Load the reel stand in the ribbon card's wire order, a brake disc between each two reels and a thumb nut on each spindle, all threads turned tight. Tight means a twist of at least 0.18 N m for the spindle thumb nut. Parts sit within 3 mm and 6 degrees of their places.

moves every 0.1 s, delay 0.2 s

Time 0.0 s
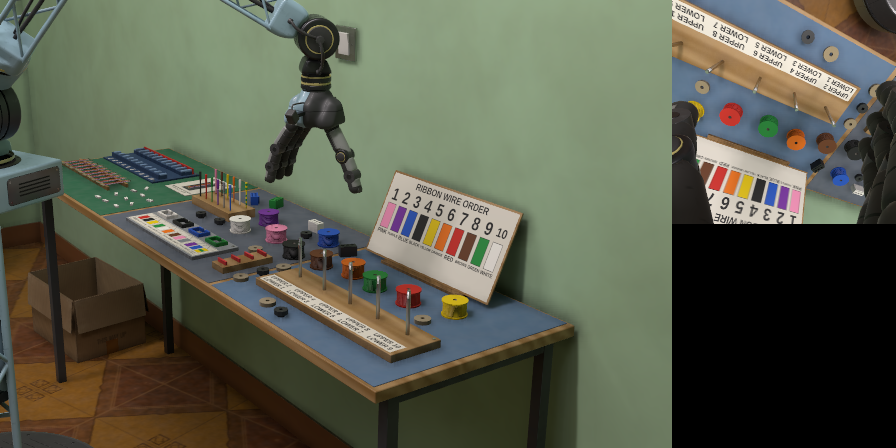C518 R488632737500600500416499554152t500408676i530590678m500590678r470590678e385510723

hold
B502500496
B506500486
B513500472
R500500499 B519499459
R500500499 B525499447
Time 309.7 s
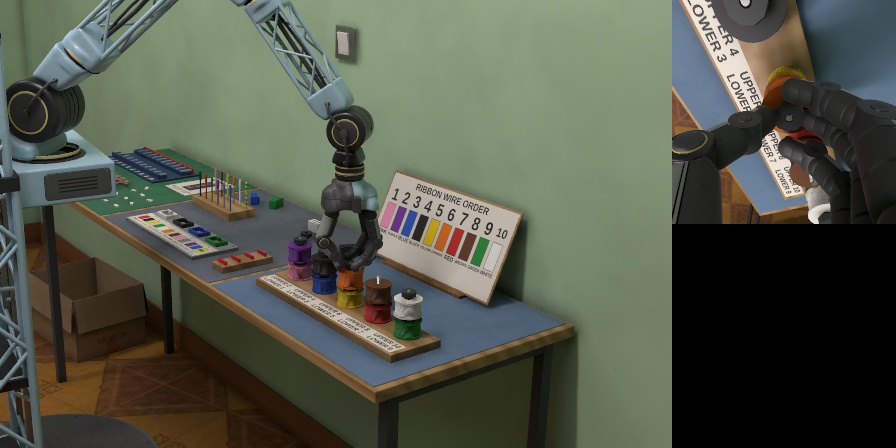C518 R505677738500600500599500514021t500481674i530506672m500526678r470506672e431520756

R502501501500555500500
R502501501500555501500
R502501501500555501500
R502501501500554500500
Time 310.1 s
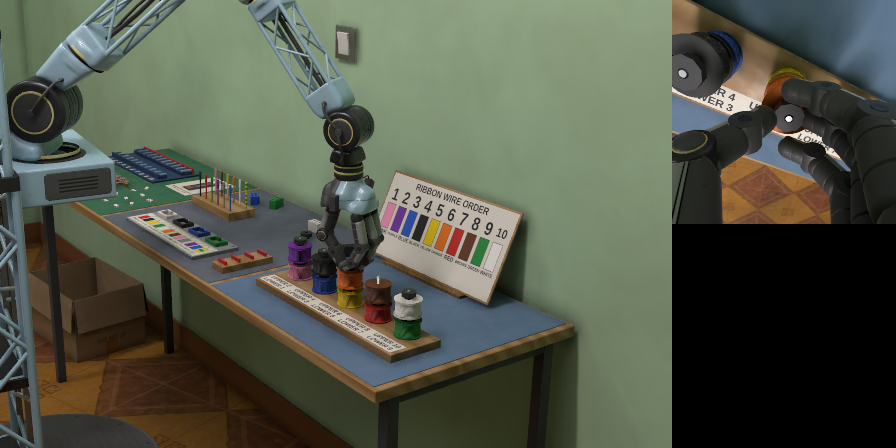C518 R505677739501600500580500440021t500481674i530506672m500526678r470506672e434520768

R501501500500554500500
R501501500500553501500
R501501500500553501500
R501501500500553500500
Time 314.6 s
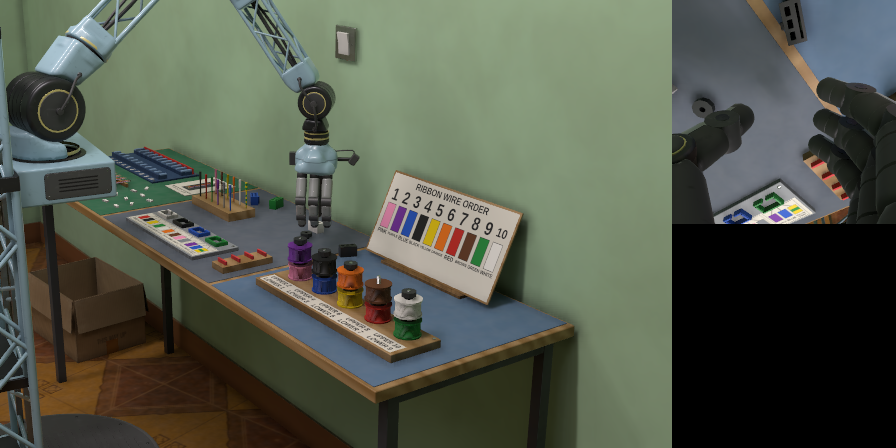C518 R486681833500600499499499400055t500460676i530537678m500538678r470537678e415520834

R489517549501470500500
R492516535501476500500
R496510518501486500500
R499503505501495500500
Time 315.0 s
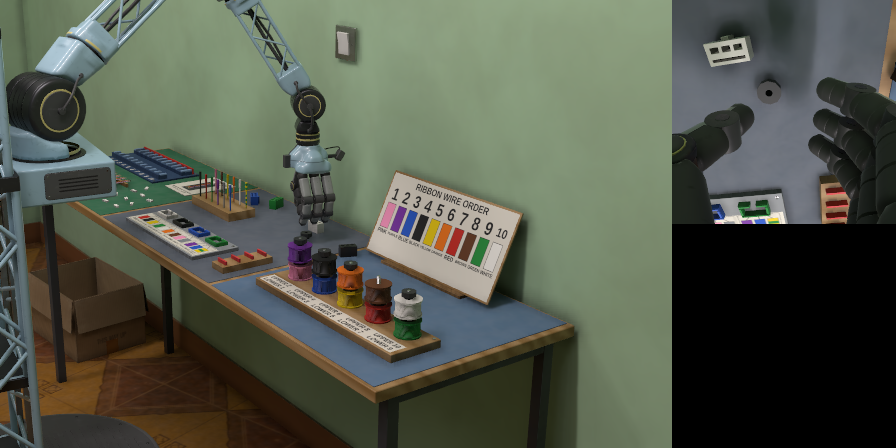C518 R481688856500600499546499411055t500460676i530537678m500538678r470537678e413524842

hold
hold
R500510499t500501500i500498500m500498500r500498500
R501519499t500505500i500494500m500495500r500494500
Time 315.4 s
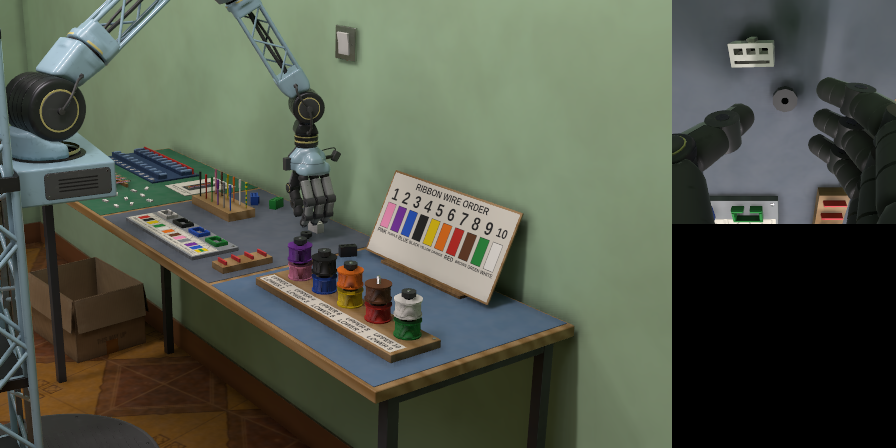C518 R480689860500600500554500416055t500460676i530537678m500538678r470537678e414526842

R501523499t500508500i500491500m500491500r500491500
R501520499t500511500i500489500m500489500r500489500
R500515499t500512500i500489500m500488500r500489500
R500510500t500512500i500494500m500489500r500494500
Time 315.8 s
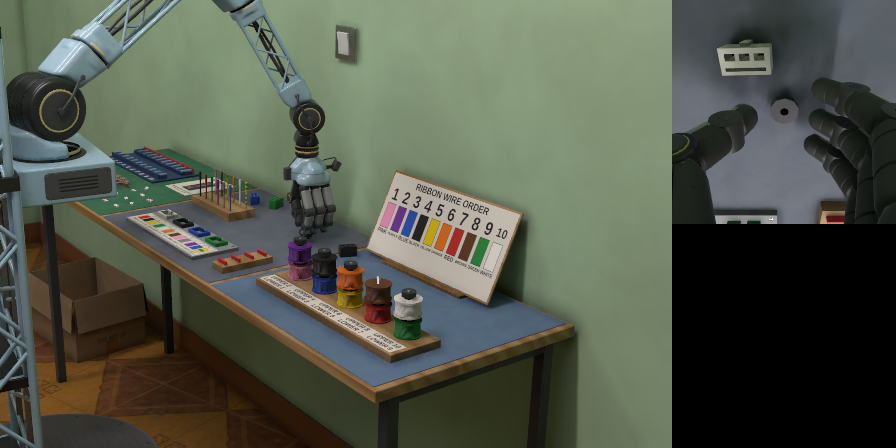C518 R480697859500600500554500416044t500465676i530531678m500532678r470531678e418530843

Rt500505500i500494500m500495500r500494500
R500501500500501499500t500500499i500499500m500499500r500499500
Rt500503498i500498499m500497498r500498499
R500501500500500500500t500507498i500497499m500495498r500497499
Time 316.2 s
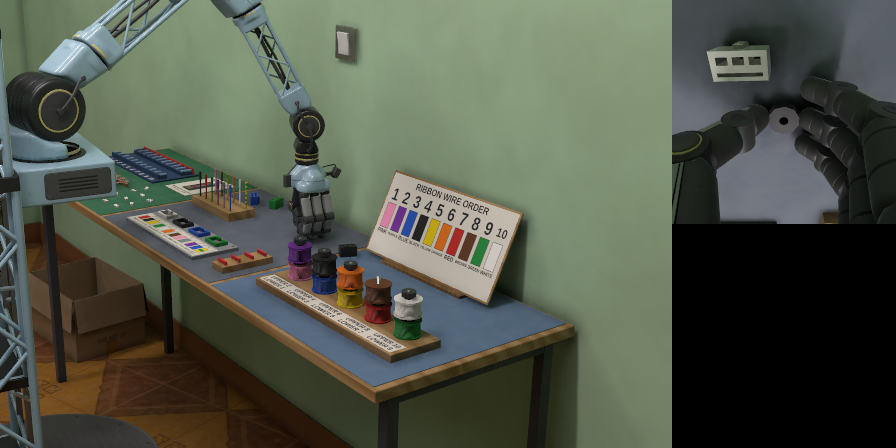C518 R480700859500600500553500415027t500474676i530522678m500524679r470522678e420533844

Rt500509497i500496498m500494498r500496498
R500500500
Rt500508498i500497499m500493498r500497499
Rt500507498
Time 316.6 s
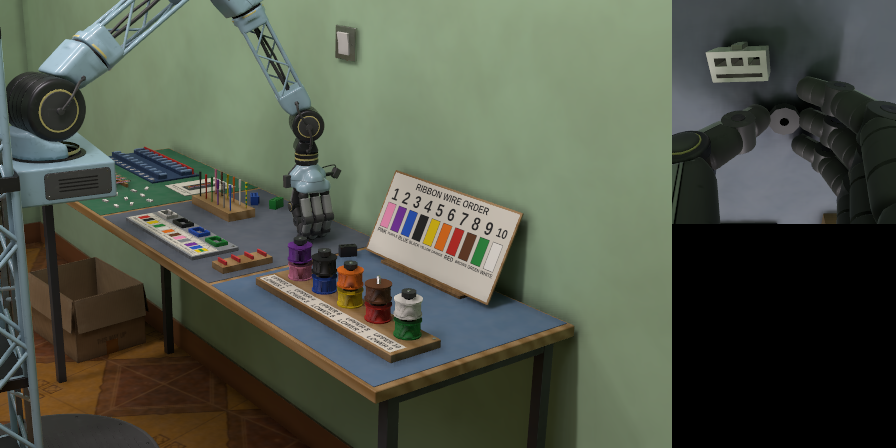C518 R480700859500600500553500415025t500475675i530519677m500524678r470519677e420533844

Ri500499500m500492498
R500499498500499500500
R503493491500490500500
R506485480500480500500
R512480463500473500500
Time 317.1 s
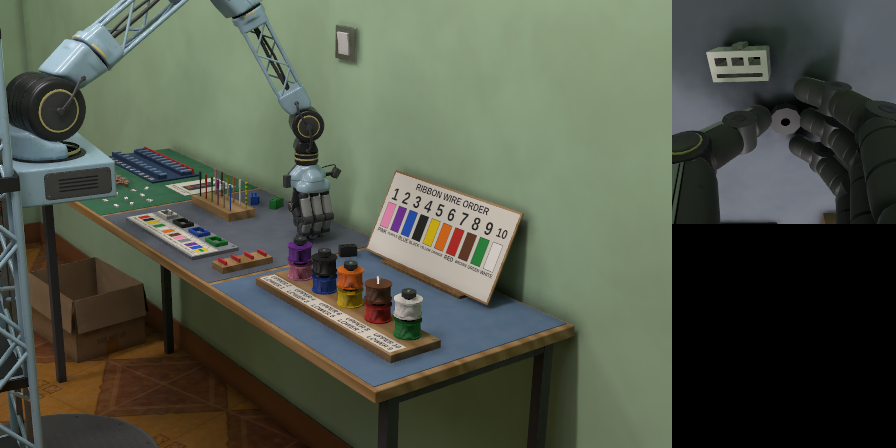C518 R480700859500600500554499416025t500476675i530517676m500525678r470517676e420533844

R515480450500470500500
R518482443500467500500
R517483442500465500500
R517485444500464501500m500490497
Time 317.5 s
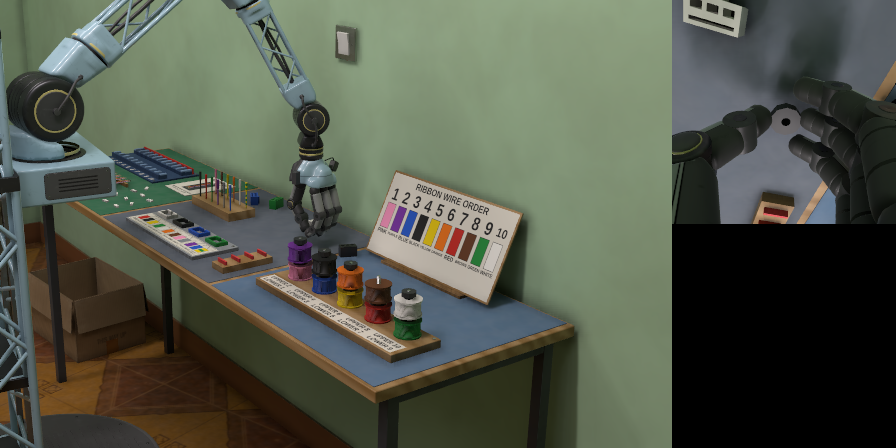C518 R485693845501600500580499440025t500477675i530517676m500525678r470517676e424526830

R516486446499464501500
R516487448499463500500
R515488450500462500500
R515488450500462500500
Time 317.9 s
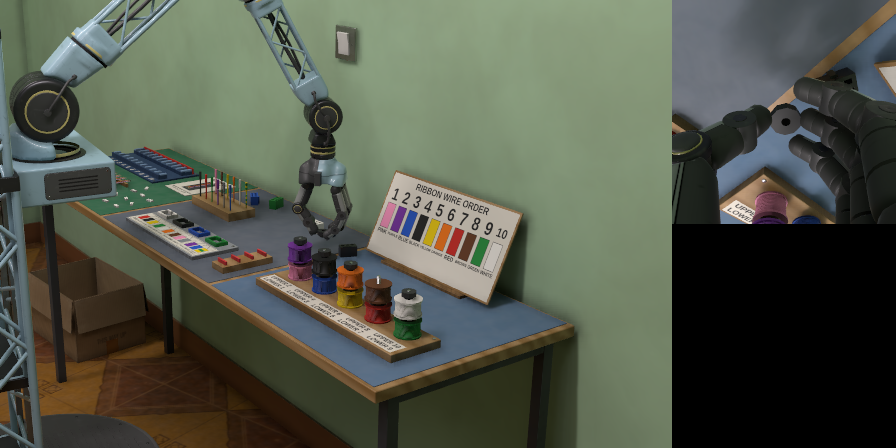C518 R492687822500600500599500487025t500477675i530517676m500525678r470517676e430520808

R516488450500463500500
R515488451499463500500
R515488451499462500500
R515488451500461501500
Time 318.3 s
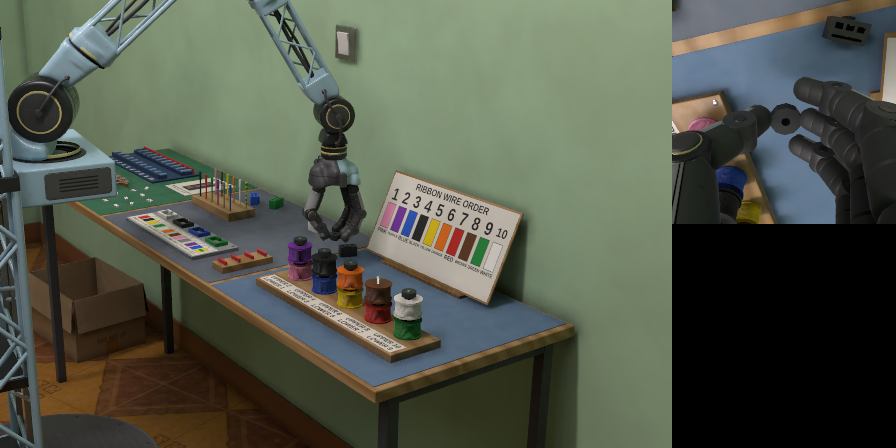C518 R498682801500600500591499541025t500477675i530517676m500525678r470517676e432518786

R515488449500461501500
R516488448500460500500
R516487448500460500500
R516487447499461500500
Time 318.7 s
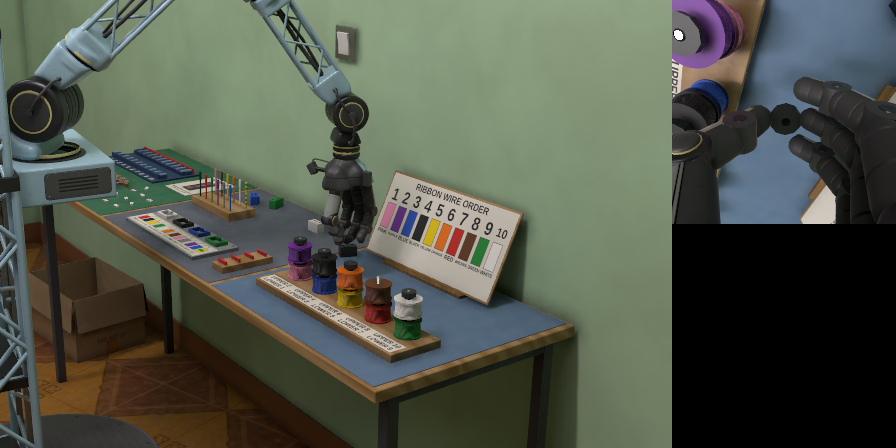C518 R505677780500600500555500584025t500477675i530517676m500525678r470517676e432518765

R516487446499462500500
R517488445500462500500
R517487443500463500500
R517489442500465500500
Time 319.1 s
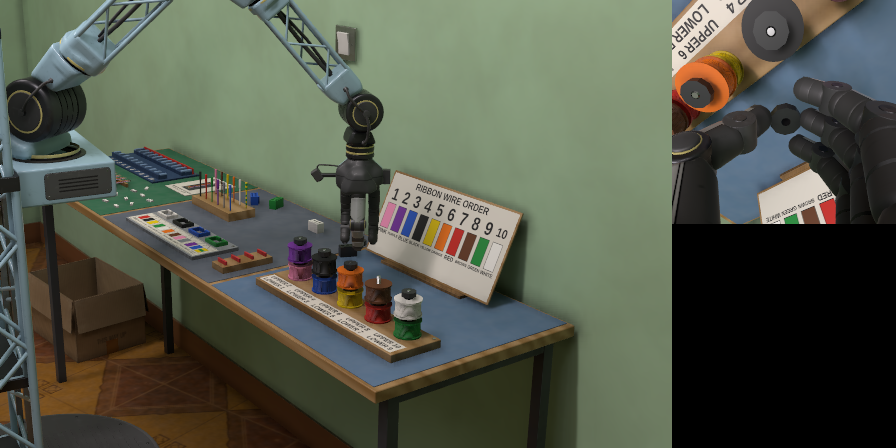C518 R512671758500600500500500600025t500477675i530517676m500525678r470517676e429521745

R517490443500467500500
R515494450500471500500
R512500461499475499500
R507503479499483499500
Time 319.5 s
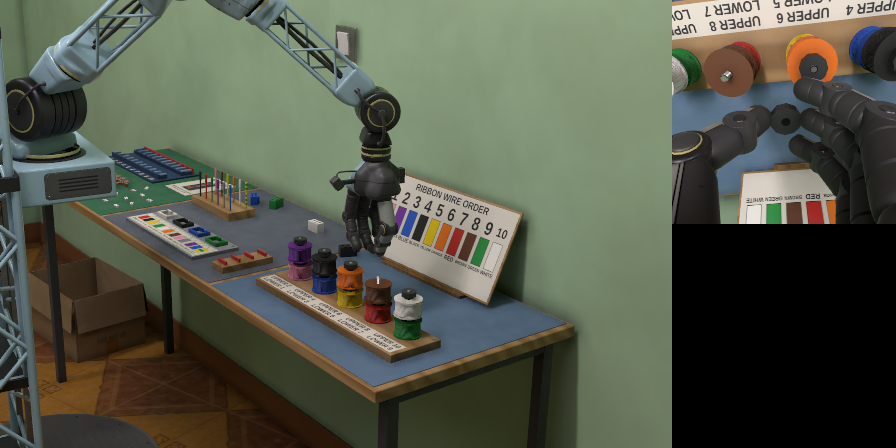C518 R518667737499600500456500590025t500477675i530517676m500525678r470517676e426527726

R503502492
R500499499500498500500
R500499501
hold
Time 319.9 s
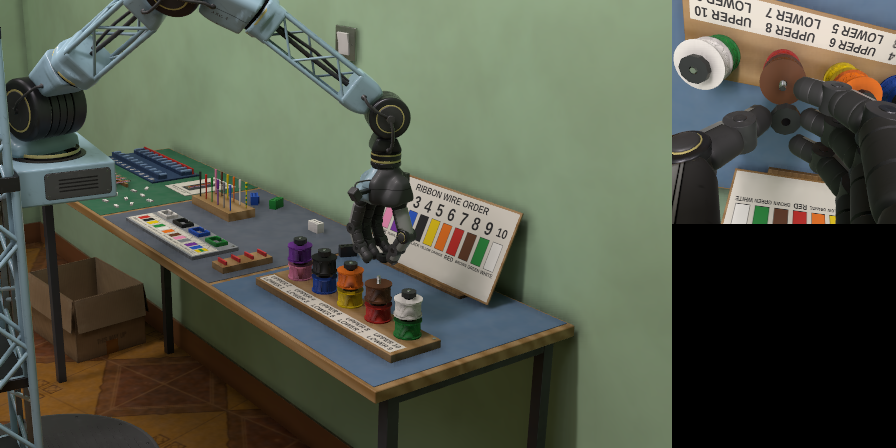C518 R522667723500600500430500572025t500477675i530517676m500525678r470517676e426532718

hold
hold
R494507493t500505499m500489497
R490514487501500501500
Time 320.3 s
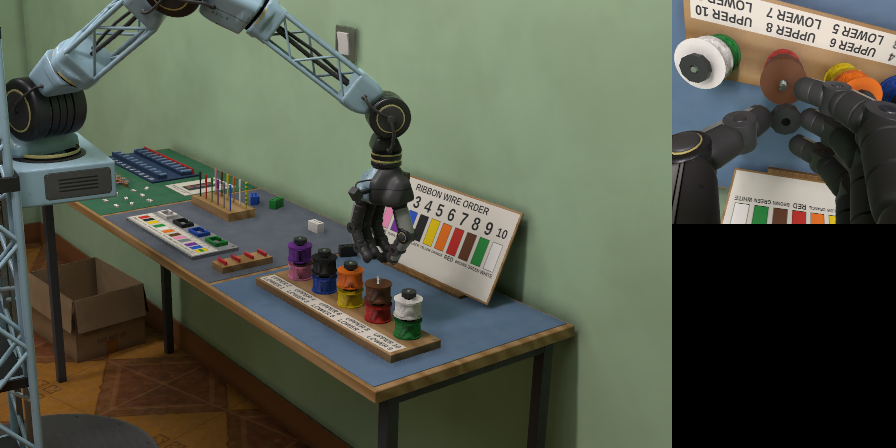C518 R523667723500600500430500571025t500477675i530517676m500525678r470517676e426533718

R492516488
R498512496
R500509501e502508495
R500507500e502506496
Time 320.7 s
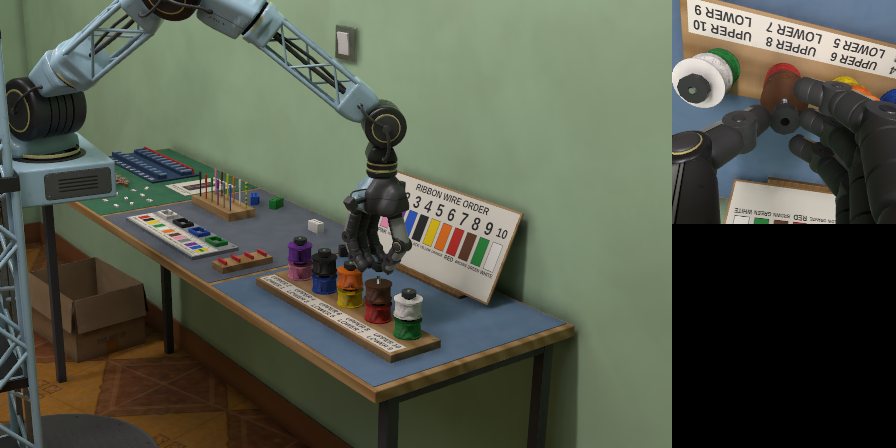C518 R520671719499600501430498571025t500476675i530517676m500524678r470517676e426534716

hold
hold
R500500501
hold
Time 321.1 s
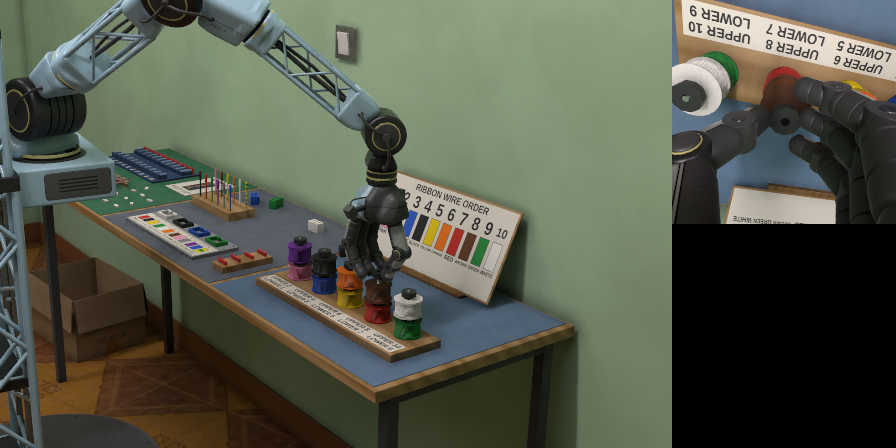C518 R520674719499600501430498571025t500476675i530517676m500524678r470517676e426537714

Rt500509497i500498500m500489496r500498500
R500502500t500517494i500494498m500485495r500494498
R500505500499500499500t500521491i500492497m500482493r500492497
R500506500t500519493r500494498
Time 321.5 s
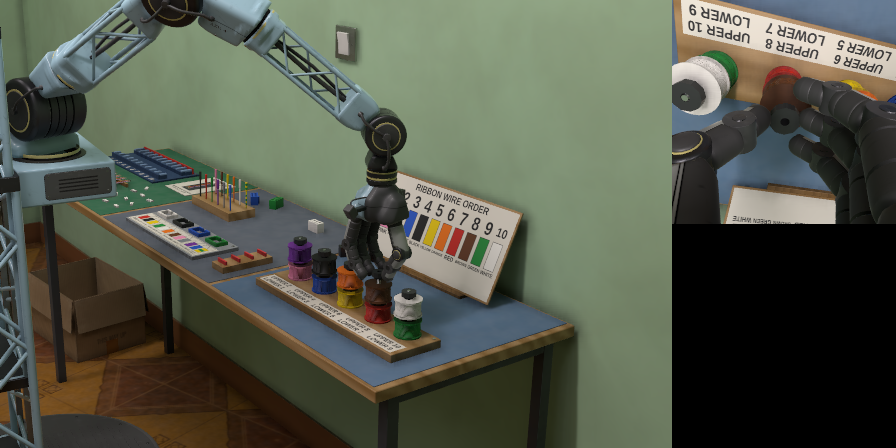C518 R520674719499600501430498571025t500476675i530516676m500524678r470516676e426537714

R499504501499503499500t500515495i500497500
R499503501500520499500t500513496i500500501r500500501
R498501502500539500500t500512496m500480494
R499501502500549500500t500512496m500482495r500502501
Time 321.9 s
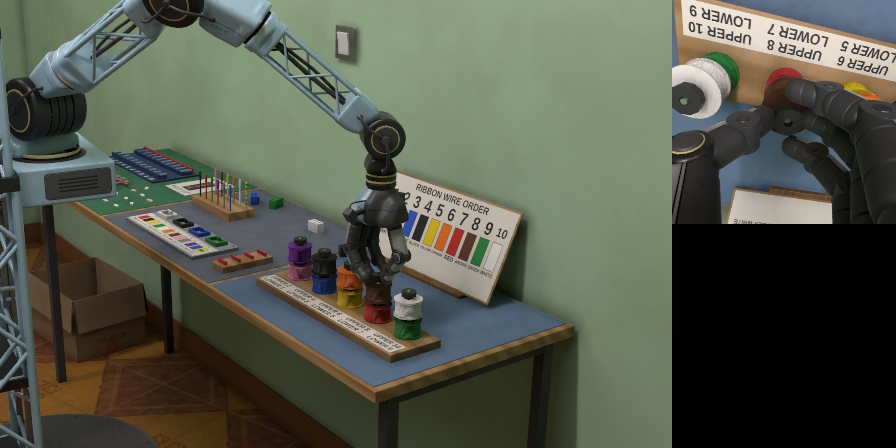C518 R520676719500600500431500572023t500480674i530509674m500526678r470509674e427537715

R499500502500550500500t500511496i500502500m500485496
R499500502500550500500t500508497i500503501m500487497r500503501
R500501502500551500500t500507498i500504501r500503501
R500501502500551500500m500486496r500503501
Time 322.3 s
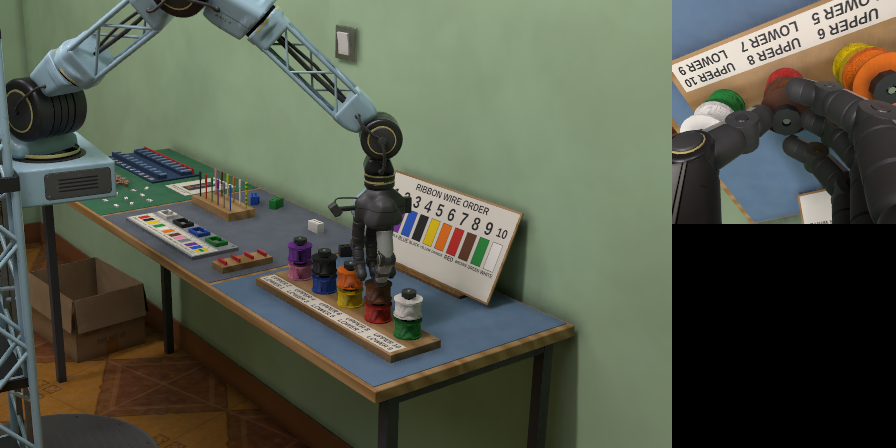C518 R519676719500600500486500599023t500478675i530510675m500525678r470511675e429533723

R501501502500551500500
R501501501500552500500
R501501501500552500500
R501501501500552500500
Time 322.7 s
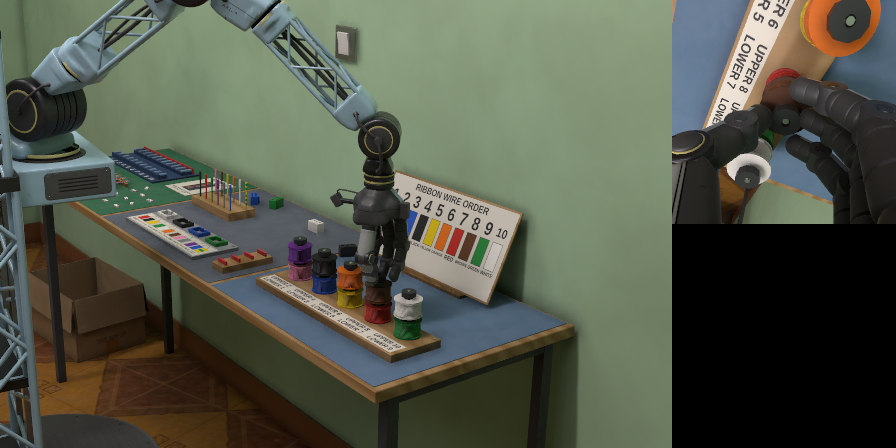C518 R519676720500600500557500582024t500477676i530513676m500524678r470513676e433530733

R501501501500553500500
R501501501500553500500
R501501500500553500500t500509497i500499500m500486496r500499500
R501501500500552500500
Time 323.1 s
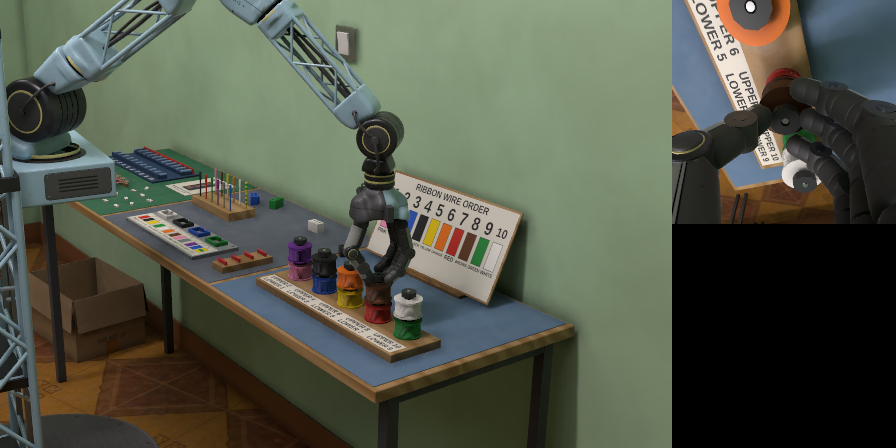C518 R519676720500600500598500521024t500477676i530514676m500524678r470514676e436529743

R501501500500552500500
R501501500500553500500
R500501500500553500500
R500501500500552500500
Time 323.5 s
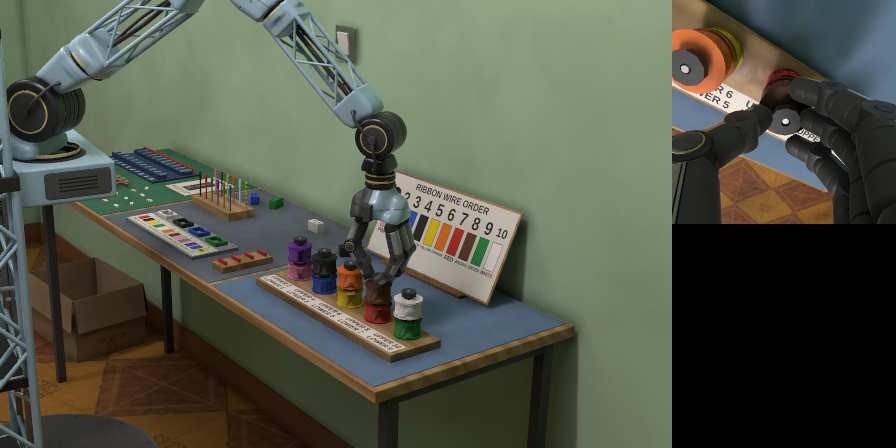C518 R520676720500600500585500447024t500477676i530513676m500524678r470513676e439530753

R500501499500551500500
R500501499500550500500t500508497m500487496r500501500e507507519
R500502500500550501500i500501500m500486496
R499502500501550501500
